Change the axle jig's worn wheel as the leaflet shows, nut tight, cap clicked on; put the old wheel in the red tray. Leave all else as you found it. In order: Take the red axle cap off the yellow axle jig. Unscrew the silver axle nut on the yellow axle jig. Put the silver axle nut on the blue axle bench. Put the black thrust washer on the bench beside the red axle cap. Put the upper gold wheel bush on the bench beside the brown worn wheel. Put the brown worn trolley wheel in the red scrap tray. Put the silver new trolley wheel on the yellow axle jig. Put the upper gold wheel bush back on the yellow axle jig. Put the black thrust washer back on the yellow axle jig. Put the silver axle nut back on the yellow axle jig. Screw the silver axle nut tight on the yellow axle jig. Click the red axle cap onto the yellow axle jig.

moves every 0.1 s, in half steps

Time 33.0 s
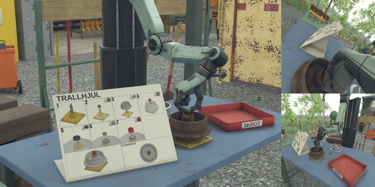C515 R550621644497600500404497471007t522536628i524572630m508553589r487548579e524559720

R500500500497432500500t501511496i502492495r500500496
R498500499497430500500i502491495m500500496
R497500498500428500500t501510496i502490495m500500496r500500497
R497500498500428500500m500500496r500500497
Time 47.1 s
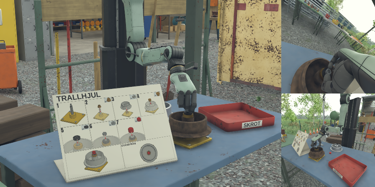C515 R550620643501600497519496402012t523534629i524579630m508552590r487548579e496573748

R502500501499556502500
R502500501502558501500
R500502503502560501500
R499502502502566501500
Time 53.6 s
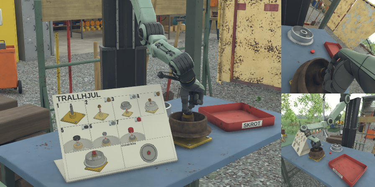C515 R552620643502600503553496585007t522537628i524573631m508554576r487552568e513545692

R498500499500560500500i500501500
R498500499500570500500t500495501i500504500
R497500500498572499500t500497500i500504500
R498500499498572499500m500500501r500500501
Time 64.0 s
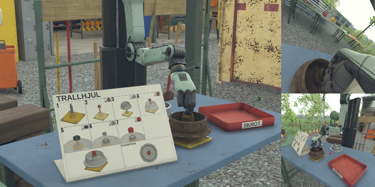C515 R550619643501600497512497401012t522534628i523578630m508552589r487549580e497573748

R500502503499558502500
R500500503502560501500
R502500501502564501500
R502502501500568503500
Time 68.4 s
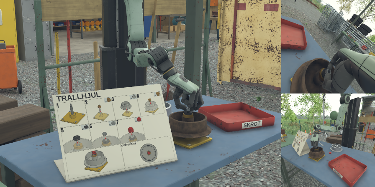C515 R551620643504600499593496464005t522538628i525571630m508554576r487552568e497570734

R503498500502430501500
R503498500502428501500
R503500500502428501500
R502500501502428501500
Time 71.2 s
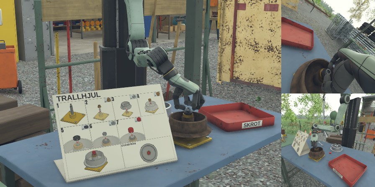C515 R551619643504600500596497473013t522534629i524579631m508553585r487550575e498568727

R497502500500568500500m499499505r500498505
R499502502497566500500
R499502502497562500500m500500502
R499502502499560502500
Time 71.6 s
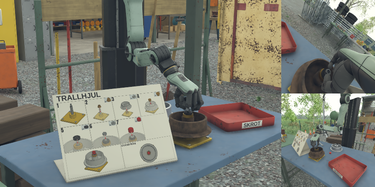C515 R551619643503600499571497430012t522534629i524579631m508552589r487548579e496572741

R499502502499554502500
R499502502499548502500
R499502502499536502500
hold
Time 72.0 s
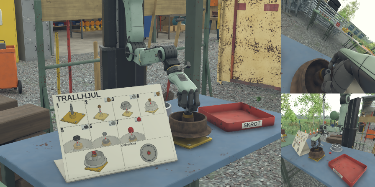C515 R550619643502600497546496411012t522534628i524579631m508552590r487548579e496573747

hold
R500500500499500502500
hold
hold
Rt500503500i500496500
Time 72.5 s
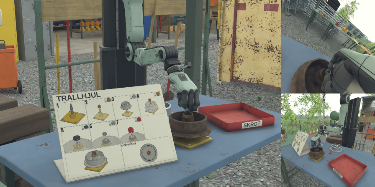C515 R550619643502600497546496411012t522534628i524579631m508552590r487548579e496573747

Rt500505500i500495500
R500502500500498500500i500495500
R500502500500496500500t500498500i500495500
R498500499500484500500i501495500
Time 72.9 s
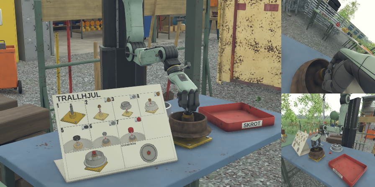C515 R550619643502600497547496412007t522537629i524573631m508552590r487548579e496573747

R500500497500470500500t500498500i500499500
R501500498500458500500t501504498i501496497m500500498r500500499
R500500500501448498500t501508497i501493495m500500496r500500496
R500500500501442498500t501510496i502490494
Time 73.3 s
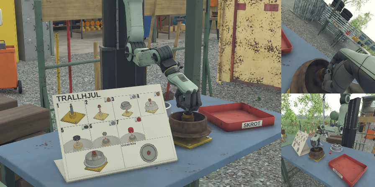C515 R551620643503600497572496431006t523537628i524572630m508552588r487548578e496572742

R503498500500440500500m500500496r500500496
R503498500500436500500t501509497i502490496m500500496r500500497
R503498500502434501500t501509497i502490496m500500496r500500497
R502498501502434501500m500500496r500501497
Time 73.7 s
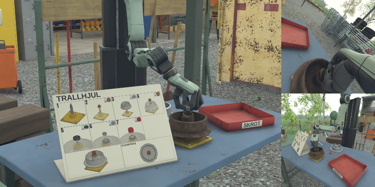C515 R551620643503600499596497472005t522538628i525571630m508552582r487548573e498569730

R502498501500434500500t501510496m500500496r500501497
R501498498500434500500
R501500498502434501500m500500497r500501497
R502500501502434501500
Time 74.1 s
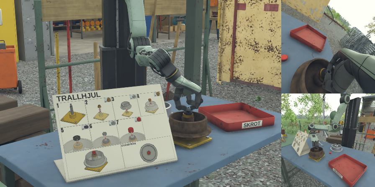C515 R552619643503600500597497523004t521538628i525571630m508552578r487550570e501562714

R502500501502434501500m500501498r500501498
R502498501502432501500
R502498501502432501500t502509496m500501499r499502499
R502500501502440501500
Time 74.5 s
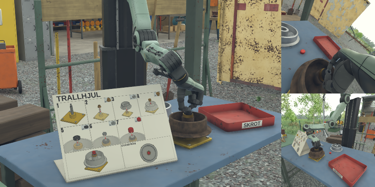C515 R552619643503600502573496569005t521538628i525571630m508553576r486551568e508552699

R502500501502450501500
R500498500499464502500
R500498500499484502500
hold
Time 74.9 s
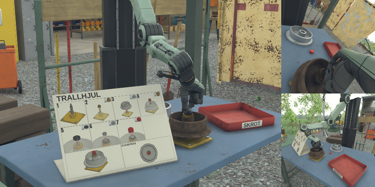C515 R552619644502600503551497586005t522538628i525571630m508554576r486552567e513546692

Rt502508497i501492496
Rt502504499i500495498
R500494500500504500500t502503499i500496498
R500484500500510500500
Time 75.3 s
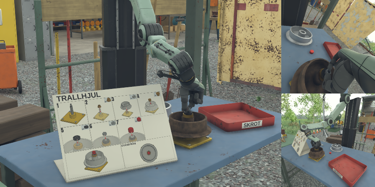C515 R552619644502600503552497585006t523538628i524571631m508554576r486552567e512546693

R500470500500522500500
R500458500500538500500
R506456499500552500500t501505498i501494498
R523466492501564498500t501506497i501493497
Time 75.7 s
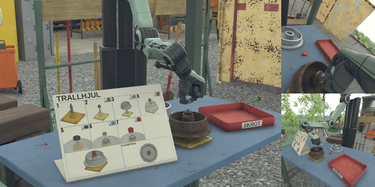C515 R553610643502600502573497568006t523538628i524571631m508554576r486552567e508553700

R548482486501572498500t501508497i502492496
R570506483500576500500t501509497i502491496
R581522488500576500500t501510496i502491495
R578528499498574499500i501490495
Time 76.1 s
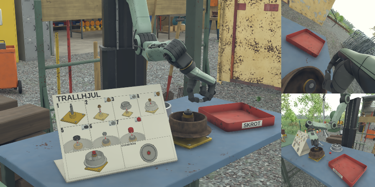C515 R566611640502600502598498518005t522538628i525571630m508554576r486552567e508559709

R572526511497572498500
R562524517497566498500
R557522518497562498500
R558522513497556498500
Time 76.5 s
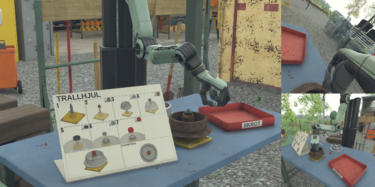C515 R580616643503600500594498467005t522538628i524571630m508554576r486552567e509565724

R560520507497552498500
R559520504498550499500
R559528502497546500500
R560544500497544500500
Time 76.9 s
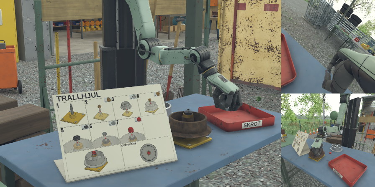C515 R593621644502600499576497435005t522538628i524571630m508554576r486552567e513566729

R551568498498538499500
R531594498498520499500
R510604500497506500500
R500592500
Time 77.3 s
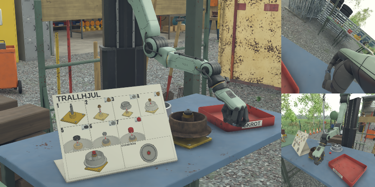C515 R601640644502600498563498422005t522538628i524571630m508554576r486552567e520564727

R499572502
R499554502
R499536502498500499500
R500518500
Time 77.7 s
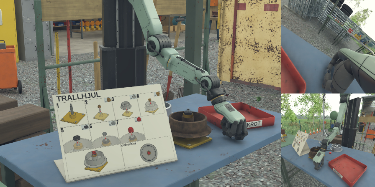C515 R600652644502600498563497422005t522538628i524571630m508554576r486552567e523561724

Ri502491496
Rt501506498i501495498
Rt501504499i500496499
Rt501502499i500498499
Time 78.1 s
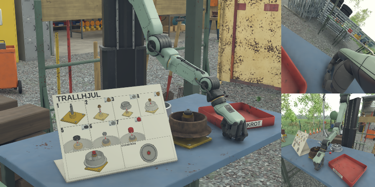C515 R600653644502600497563496422005t522538628i524571631m508554576r486552567e523561723

Rt500501500i500499500
Rt500500499i500500499
Rt500499499
Ri500500499
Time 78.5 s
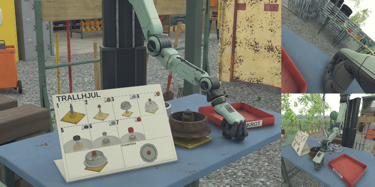C515 R600653644502600497563497422007t522537628i524572631m508554576r486552567e523561723

Rt500499500i500501500
R500492500t500496501i500504500
R500470500t500491501i499511500m500499506r500498505
R500448500t500489501i499513500m500500507r501497508
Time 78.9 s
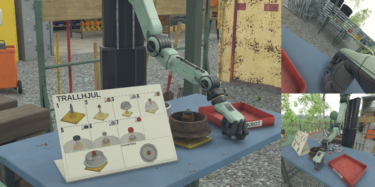C515 R600650644502600497563496422014t522532628i524577631m508553577r486552568e522562725

R500432500t499490502i498512500m500500507r501497508
R497426500t500495501m500500507r500499506
R494424501t500499500m500499506r500499504
R486426499t500501499r500500503
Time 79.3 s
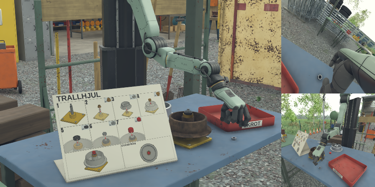C515 R600634644503600497563496422029t522523630i522589631m508553587r486549578e518565729

R471430498m500500502
R453436500r500500501
R434442498
R416446499
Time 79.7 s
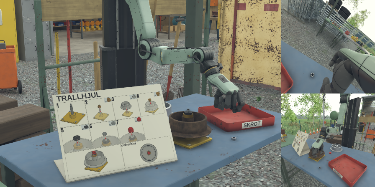C515 R590619644503600497563496422028t522524629i522589631m508552589r487548579e511568733

R401450498
R394454498
R391454498
R394458498
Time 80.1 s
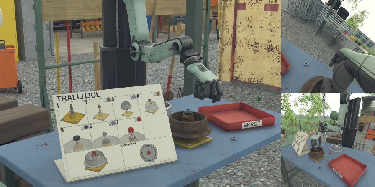C515 R567608643503600497563495422028t522524629i522589631m508552589r487548579e502571739

R404472498
R423500500
R454542498
R481570498
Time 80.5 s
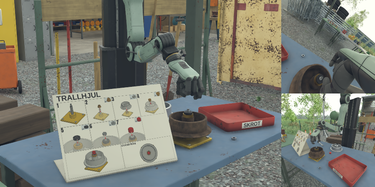C515 R551608643503600497563496422028t522524629i522589631m508552589r487548579e496572743

R496568499
R498554499
R500544500
R499532502
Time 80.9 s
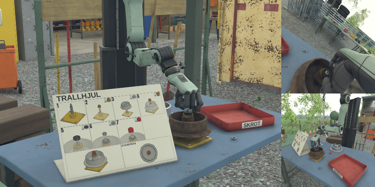C515 R550621643502600498563497422028t522524629i522589631m508552589r487548579e496572744

R499516502
hold
hold
R501498498t500501500i500499500
Rt500505500i500495500
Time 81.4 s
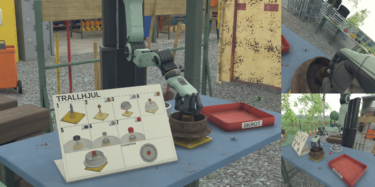C515 R550623643502600497563497422028t522524629i522589631m508552589r487548579e496572745

Rt500508500i501492500
Rt500511500i501490500
Rt500498500i501490500
Rt500500498i500499499
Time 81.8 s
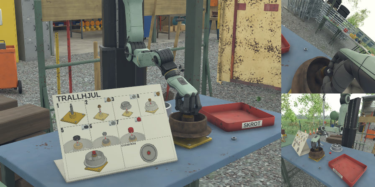C515 R550623643502600497563496422019t522528630i523581631m508552589r487548579e495572745

Rt501504497i501496497m500500497r500500497
R500502500t501510496i501493495m500500496r500500496
hold
R500496500t501510498i502490497m500500496r500500497
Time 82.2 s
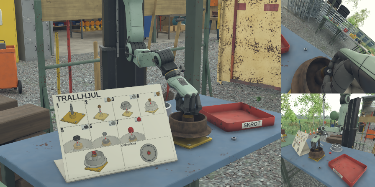C515 R550623643502600497563497422016t522531628i523579629m508553586r487548576e496572745

R500480500i502489497m500500496r500500497
R500464500m500500496r500500497
R500454500t501511497i502489496m500500496r500501497
R500450500i502488495m500500496r500501497
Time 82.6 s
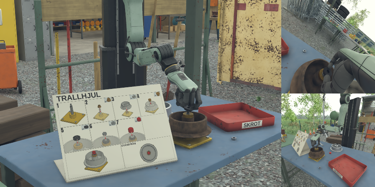C515 R550617643502600497563496422015t522532628i524579631m508553580r487549572e496572744

R500450503500502500500
R502454504m500501497r500501497
R503460510502506501500
R507468518502514501500
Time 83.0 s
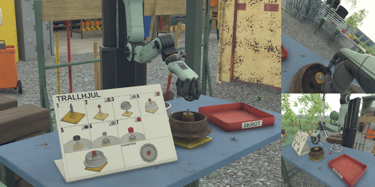C515 R551606644502600497561496420014t523533628i524579632m508554576r486550569e496572744

R513484532500524500500t501509497i502487493r500502499
R515498546500534500500
R520512557500540500500
R522524561500542500500
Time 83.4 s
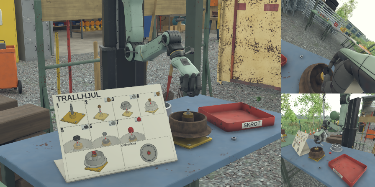C515 R554605653502600497539496408014t523533628i523579632m508554576r486552568e494573752

R522530561500544500500
R522530561502546501500
R522530561503546500500
R522530561501546498500
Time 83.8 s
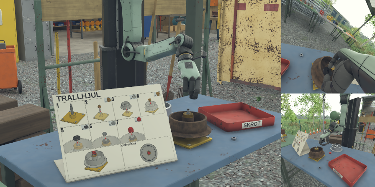C515 R558612667500600497505497400014t523533628i523579632m508554576r486552568e491573758

R522534564500546500500
R524538568502548501500
R524546565503548500500
R520562553503540500500
